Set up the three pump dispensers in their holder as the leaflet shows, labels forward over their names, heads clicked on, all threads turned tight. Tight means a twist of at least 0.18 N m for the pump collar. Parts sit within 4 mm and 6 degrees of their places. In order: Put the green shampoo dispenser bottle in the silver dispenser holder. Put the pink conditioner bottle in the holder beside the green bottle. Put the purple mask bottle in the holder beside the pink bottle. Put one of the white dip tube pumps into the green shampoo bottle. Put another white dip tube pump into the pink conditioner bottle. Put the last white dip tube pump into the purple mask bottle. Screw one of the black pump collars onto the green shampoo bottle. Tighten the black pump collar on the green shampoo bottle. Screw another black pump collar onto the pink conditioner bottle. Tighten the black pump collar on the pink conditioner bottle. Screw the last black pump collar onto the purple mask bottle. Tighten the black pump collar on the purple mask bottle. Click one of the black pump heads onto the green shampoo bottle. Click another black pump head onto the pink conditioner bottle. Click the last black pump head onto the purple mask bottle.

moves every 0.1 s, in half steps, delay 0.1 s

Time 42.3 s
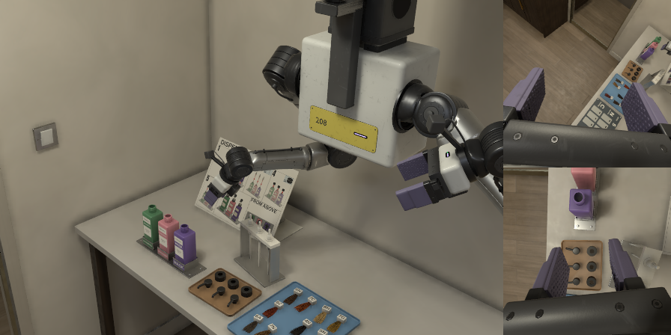C528 R473749676455584529555500584050e572709684 L566633488417551522524497597094e649675497

B500500441
B500500434
B500500429
B500500426
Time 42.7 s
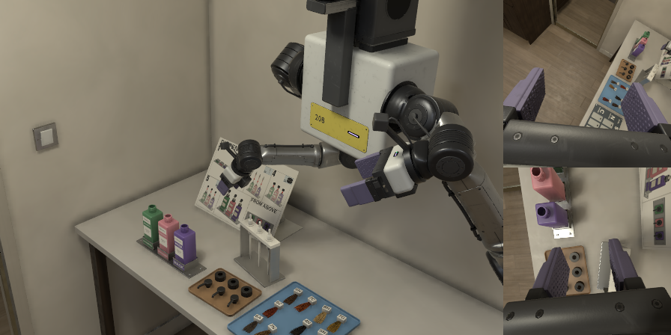C528 R487749695462585538570500571050e587709683 L539633493423551539543497590094e619675483

B500500424
B500500425
B500500428
B500500432
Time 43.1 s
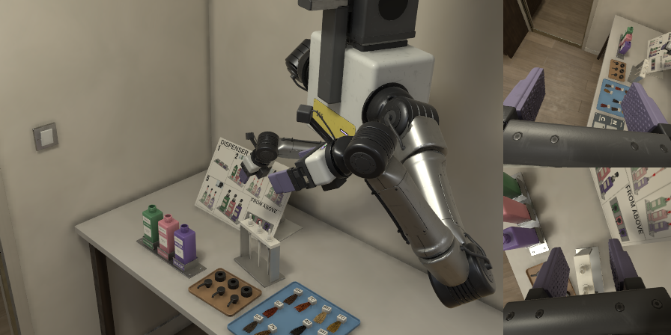C528 R504749711471585545583500555050e598709679 L514633502433551554561497579094e595675477

B500500439
B500500447
B500500457
B500500468
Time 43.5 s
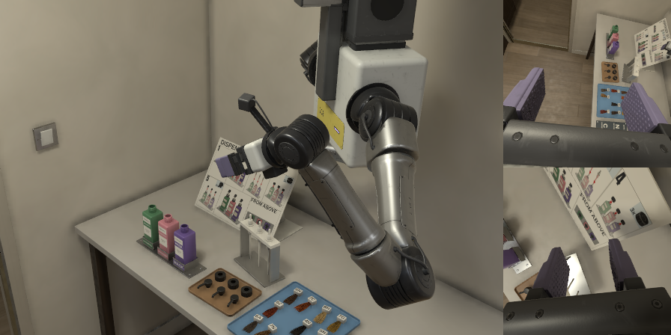C528 R524749724480585550593500537050e611709673 L492633517445551566576497565094e563675476

B500500480
B500500491
hold
hold
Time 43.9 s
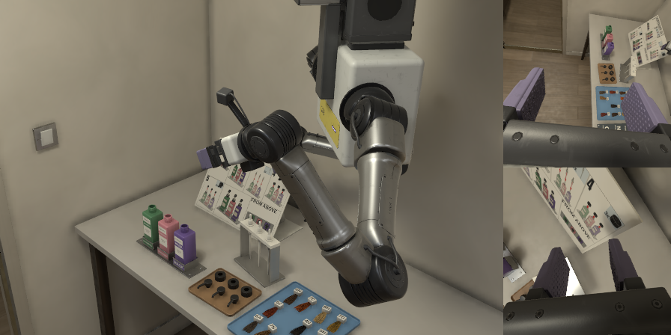C528 R530749726483584551595500532050e613709671 L486633522449551569579497561094e557675476

hold
hold
R492500492498496500486
R481500481498492498500
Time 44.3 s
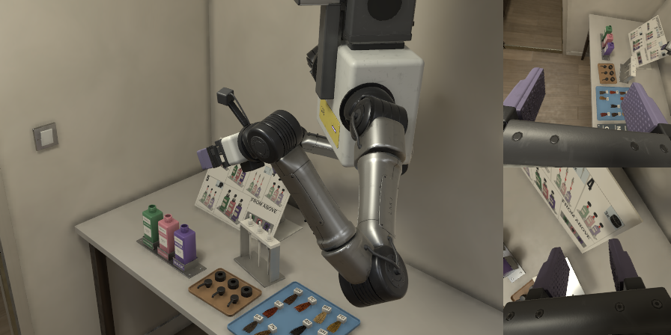C528 R530749726483585551595500532050e613709671 L486633522449551569579497561094e557675476

R464510462496490498500
R449522445494488498500
R436532433494484498500e457526478
R430540428496482498500
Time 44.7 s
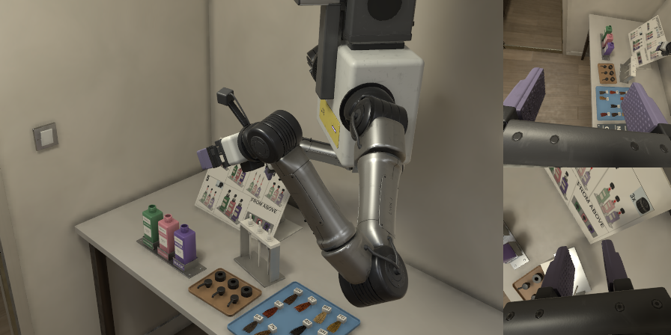C528 R519754715479587545591500542036e606713669 L486633522449551569579497561094e557675476

R430548426494484496500
R434552430494484496500
R442554439496484498500
R455556452496488498500e463516490
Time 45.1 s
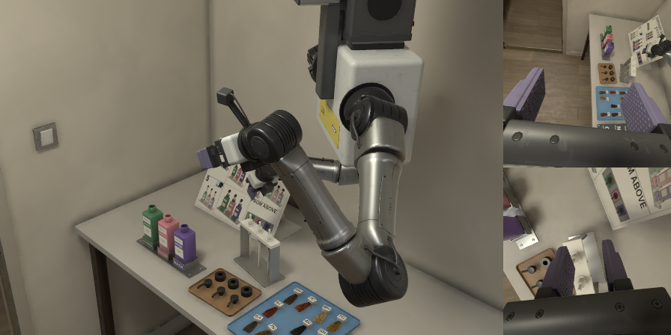C528 R504765699476589539585499553036e595719666 L486633522449551569579497561094e557675476

R472546472496492498500e474510493
R487530487496494500500e488504499
R498516496e498502502
R500504500500500500500
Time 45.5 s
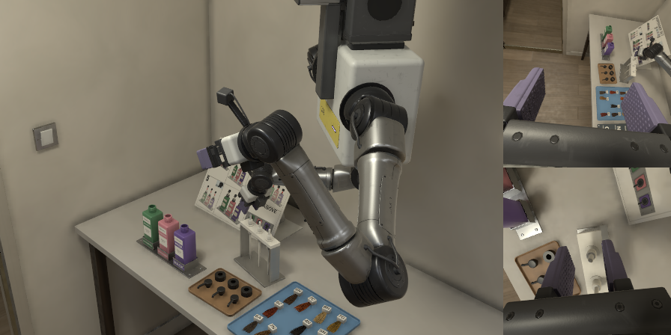C528 R500773695475590536582500557036e592720665 L486633522449551569579497561094e557675476

hold
hold
R502512500
R502524502
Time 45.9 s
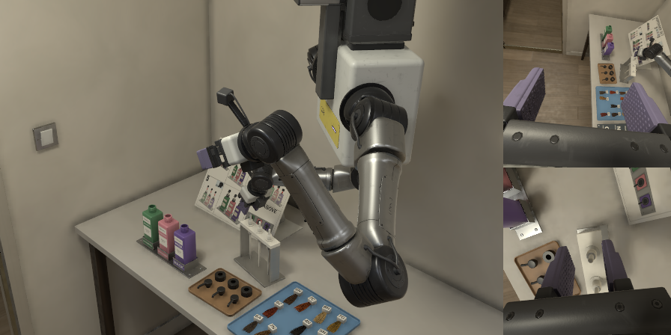C528 R500773695475590536582500557036e592720665 L486633522449551569579497561094e557675476

R502538502
R500546502
R502540500
R502526500
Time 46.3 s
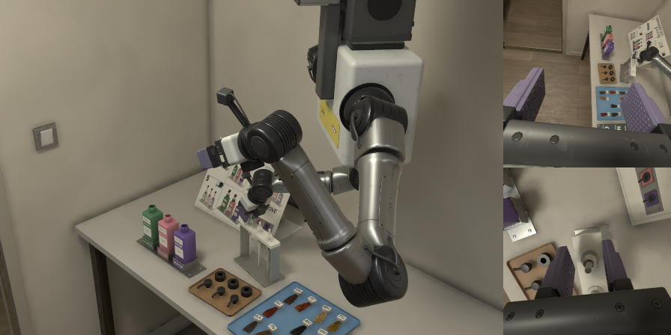C528 R501782695475590536582500557036e591721666 L486633522449551569579497561094e557675476

hold
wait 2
R500500498500500500477
hold
hold
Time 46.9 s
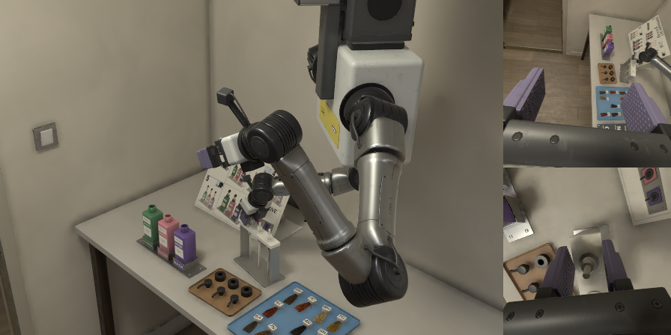C528 R501784695475590536582500557036e590721667 L486633522449551569579497561094e557675476

hold
hold
hold
hold
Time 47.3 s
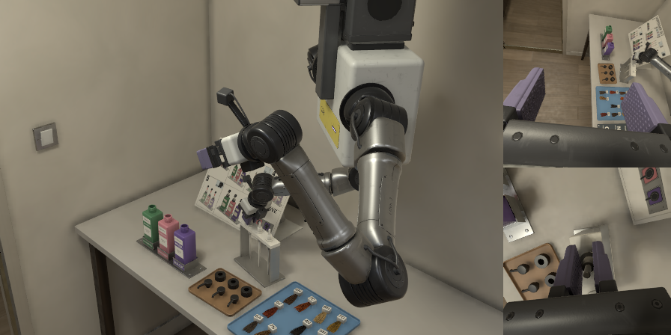C528 R501784695475590536582500557015e590721667 L486633522449551569579497561094e557675476

hold
R500492502
R500476502
R500452500e508496492
R500426498e509494489
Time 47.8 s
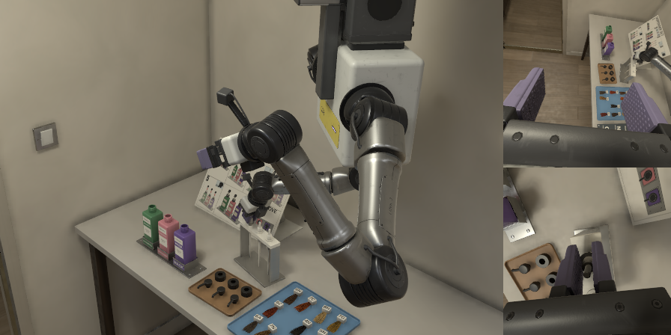C528 R501781695475590536582500557015e591721667 L486633522449551569579497561094e557675476

R500406500e510494495
R500392502e509498526
R500388500e502502536
R500392500e491506521
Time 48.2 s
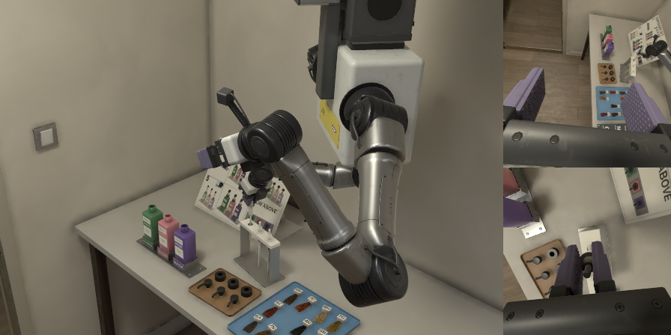C528 R501761695475590536582500557015e593720667 L486633522449551569579497561094e557675476

R494410500500498500500e480510507
R488434503500496500500e472512508
R467454510500494498500e451518519
R435470518500490498500e422524530
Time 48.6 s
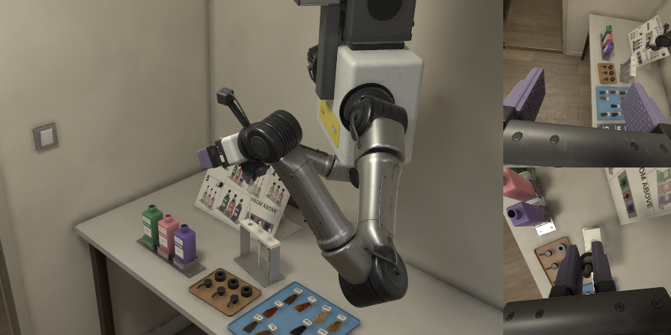C528 R499741696474590536581500559015e587723672 L486633522449551569579497561094e557675476

R405480525500486500500e400526540
R394488530500486500500e390520542
R386494532500486500500e388512540
R386498530500486500500e392504538
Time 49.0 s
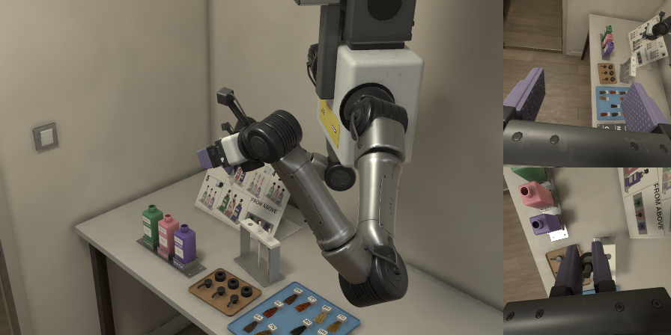C528 R478737701471590533575500566015e563727681 L486633522449551569579497561094e557675476

R388500530500486502500e396498536
R386502530500486502500e400492534
R386504530500486500500e402484534
R386506530500486500500e406476531
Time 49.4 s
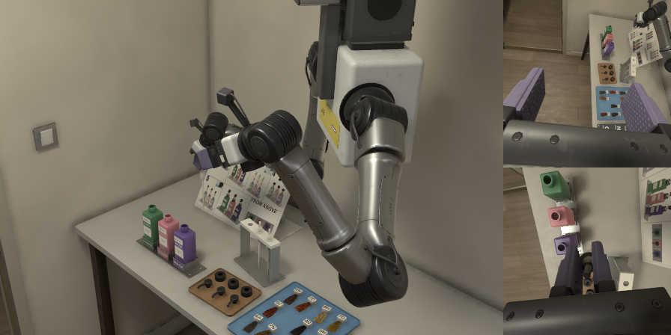C528 R453737708468590530567500574015e540725688 L486633522449551569579497561094e557675476

R386508530500486502500e407472527
R388510530500484502500e409468525
R391512528500484502500e413462523
R399514526500486502500e419458521
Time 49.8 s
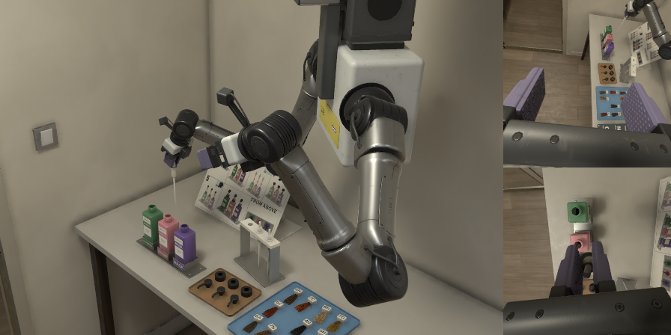C528 R428739715465590526559500581015e520718694 L486633522449551569579497561094e557675476

R421514520500488500500e437464522
R449514513502490500500e464472528
R474512505500492502500e485484527
R492508500500496502500
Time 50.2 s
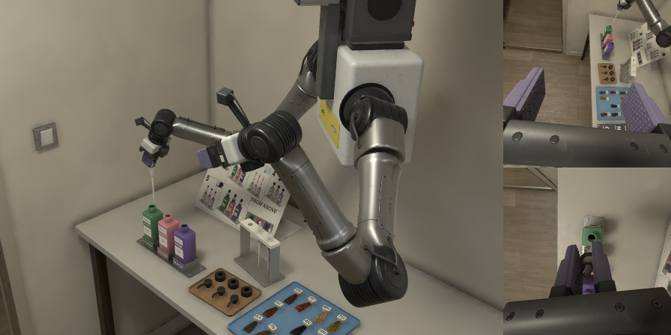C528 R413741719463590523552499585015e510712698 L486633522449551569579497561094e557675476

hold
hold
hold
R500508502
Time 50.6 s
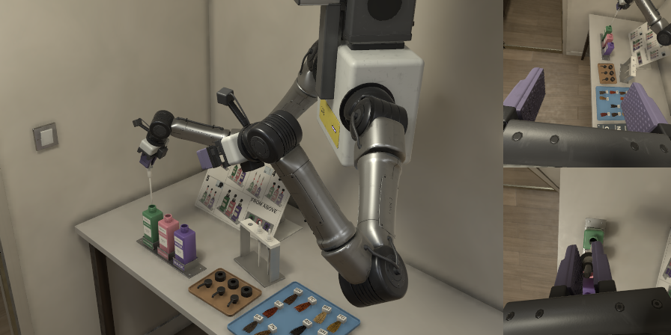C528 R412742719462590523551500586015e510711700 L486633522449551569579497561094e557675476

R500518502
R500534502
R500550500
R500560500
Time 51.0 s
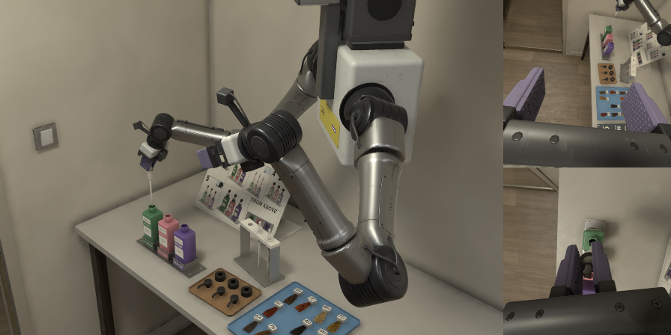C528 R412748719462590523551500586015e510712700 L486633522449551569579497561094e557675476

R500566500
R500568500
R500566500
R500554500e493500486
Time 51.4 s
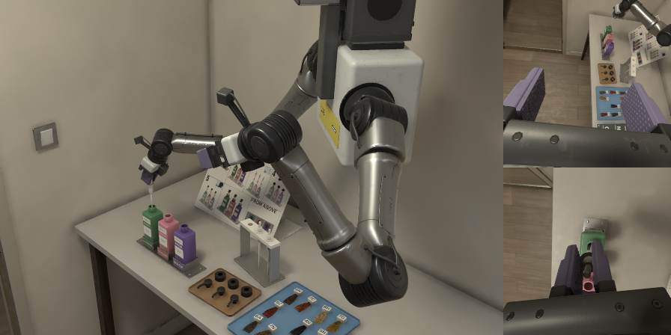C528 R412762719462590523551500586015e509711698 L486633522449551569579497561094e557675476

R502544500e493500486
R502540498
R500536500
R500532500
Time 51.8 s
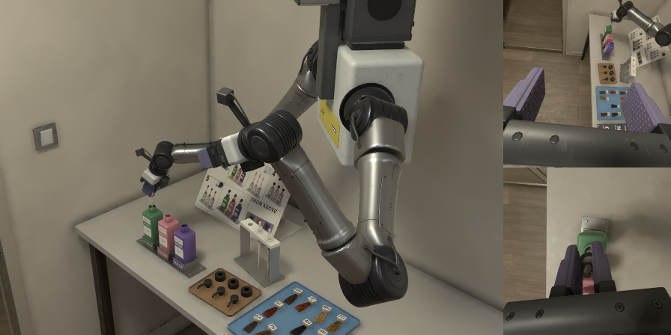C528 R412772719462590523551500586015e508711697 L486633522449551569579497561094e557675476

R500532500
R500532500
R500526500
R500516500
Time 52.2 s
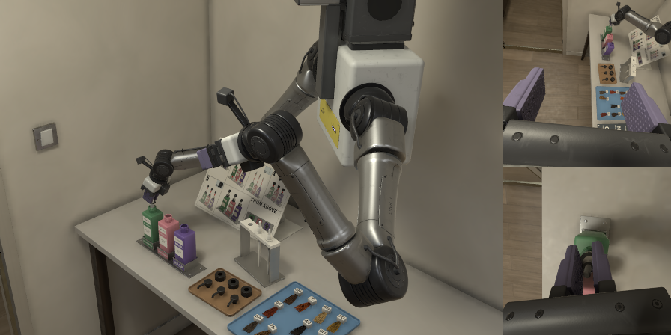C528 R412780719462590523551500586015e504709696 L486633522449551569579497561094e557675476

R500510500
R500506500
hold
hold
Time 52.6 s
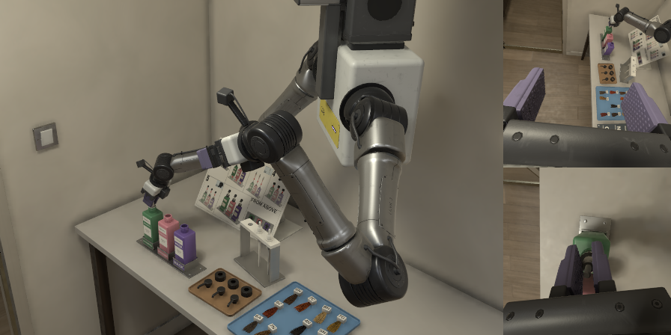C528 R412782719462590523551500586015e503708696 L486633522449551569579497561094e557675476

R502500500500500500521
hold
R500500500
hold
hold
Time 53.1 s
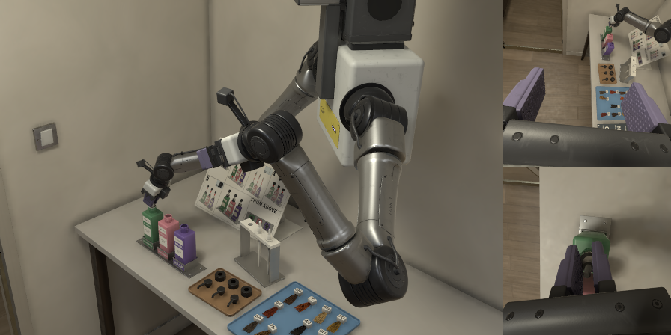C528 R412782719462590523551500586023e504708696 L486633522449551569579497561094e557675476

hold
hold
hold
R500498500
R500486500
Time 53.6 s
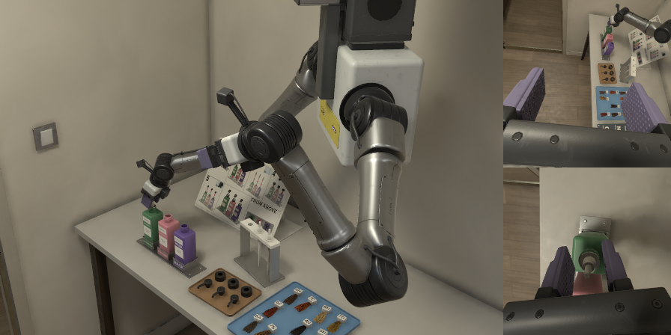C528 R412781719462590523551500586036e504708696 L486633522449551569579497561094e557675476

R502474500
R512466497500504500500
R526464491500506500500
R555468479500510500500
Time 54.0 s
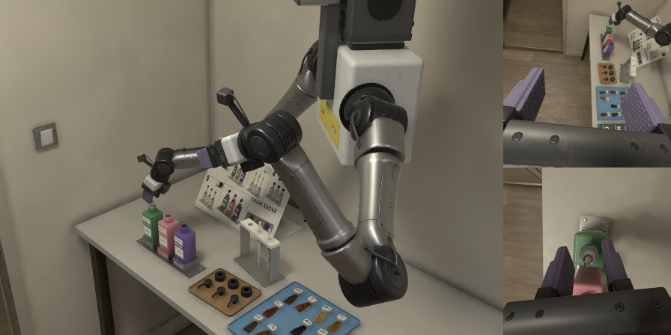C528 R415774718462590524553500585036e510713696 L486633522449551569579497561094e557675476

R582472469500512500500e593550483
R600480464500512500500e605548476
R604484460500514500500e607542474
R608486460500514500500e605534474
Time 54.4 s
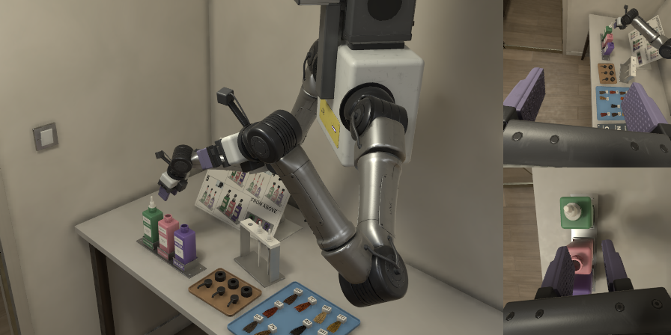C528 R432769712464589527560500580036e527721694 L486633522449551569579497561094e557675476

R608490460500512498500e604526470
R610492460500512498500e602518466
R610494460500512500500e602512464
R610498460500512500500e602504462
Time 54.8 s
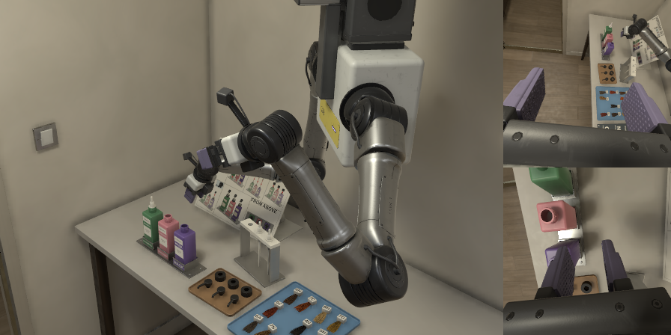C528 R456766703467590530567500574036e550727687 L486633522449551569579497561094e557675476

R610500460500512498500e602498460
R608500458500514500500
R608504458500514500500
R608508460500512500500e600476456
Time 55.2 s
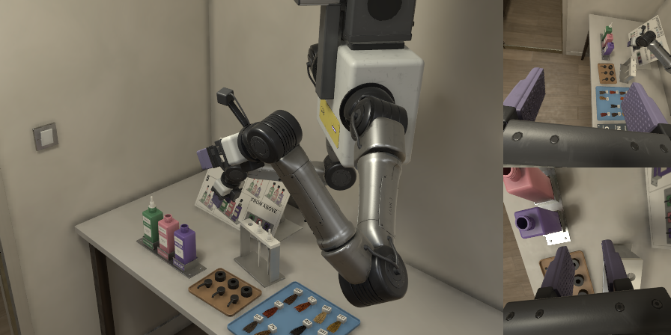C528 R480766694470590533574500567036e573726679 L486633522449551569579497561094e557675476

R606510462500512498500e597468452
R598516462500514498500e586466455
R586522467500512500500e574466460
R557524479500510500500e547476475
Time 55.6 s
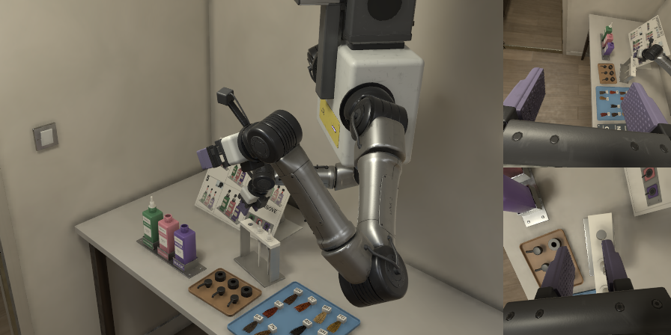C528 R502769686474590536580500560036e594720669 L486633522449551569579497561094e557675476

R528520490500506500500e520490501
R510512497e507498512
hold
hold
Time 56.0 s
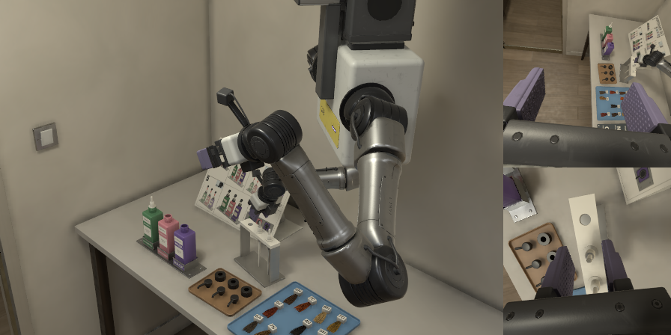C528 R509772684475590537582500557036e601717667 L486633522449551569579497561094e557675476

hold
R498512500
R498526500498502500500
R498538500
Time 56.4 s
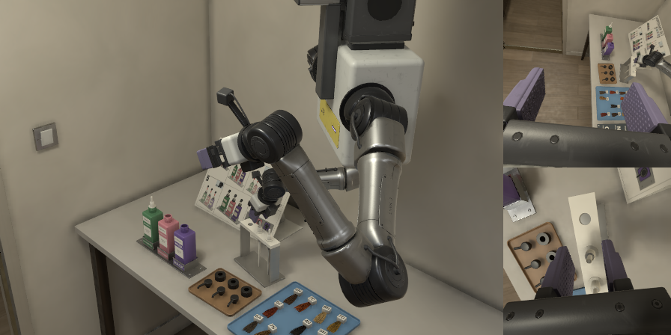C528 R508775684475590536583500556036e600717668 L486633522449551569579497561094e557675476

R500546502
R500540502
R500526500
hold
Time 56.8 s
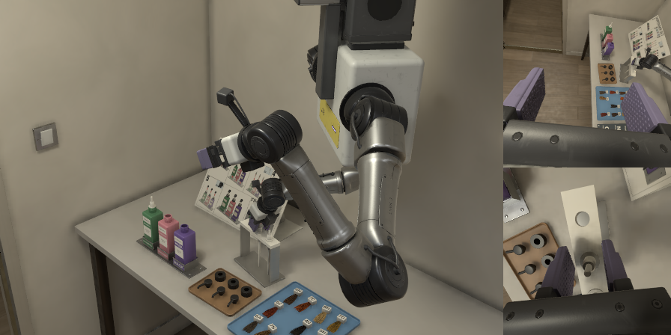C528 R508783684475590536583500556036e598718669 L486633522449551569579497561094e557675476

hold
R500500500
hold
R500500500500500500477
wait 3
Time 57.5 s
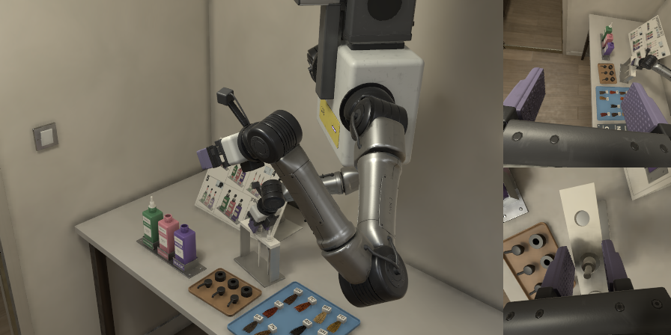C528 R508784684475590536583500556036e598718669 L486633522449551569579497561094e557675476

hold
hold
hold
hold
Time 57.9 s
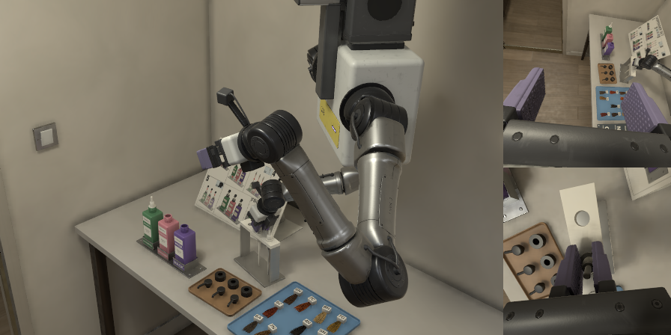C528 R508784684475590536583500556015e598718669 L486633522449551569579497561094e557675476

R500498500
R500484500
R500464500
R502434500e514492491
R500410500e515490487
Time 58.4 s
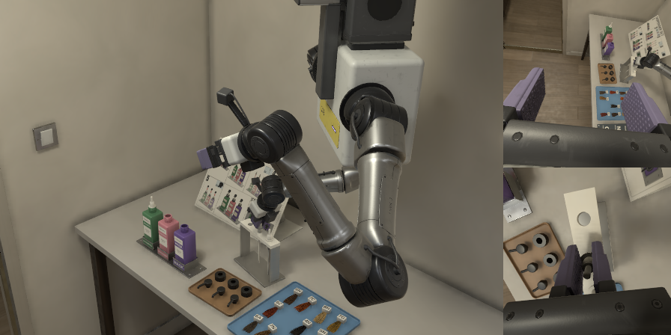C528 R508778684475590536583500556015e599718669 L486633522449551569579497561094e557675476

R500392500e512492491
R498384500e506496492
R500390500e497502490
R498400500e488506493
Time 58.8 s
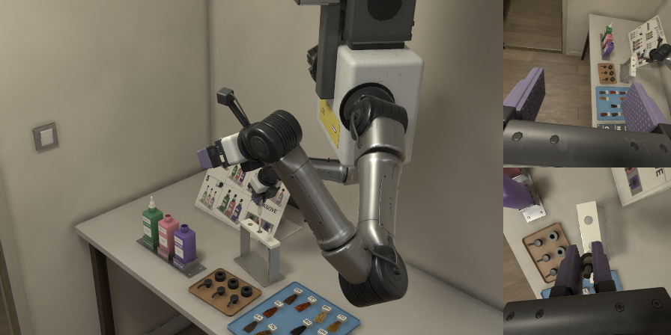C528 R508751684475590536583501556015e601716666 L486633522449551569579497561094e557675476

R488422503502496500500e474512499
R468444508502492500500
R437462516500488500500
R405472523500486500500
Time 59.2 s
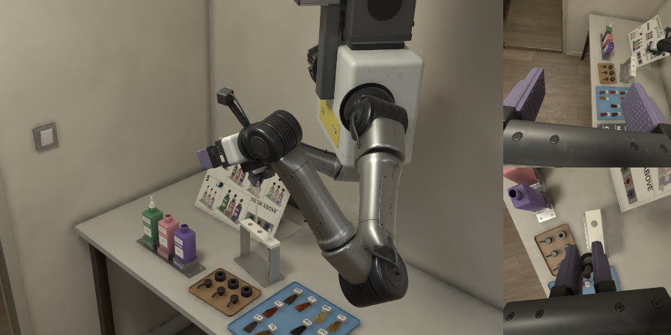C528 R504738685474590535580500560015e596719667 L486633522449551569579497561094e557675476

R387480528500484500500e376538535
R382486531500484500500e374528535
R382490531500484500500e378516537
R382494531500484500500e384506537
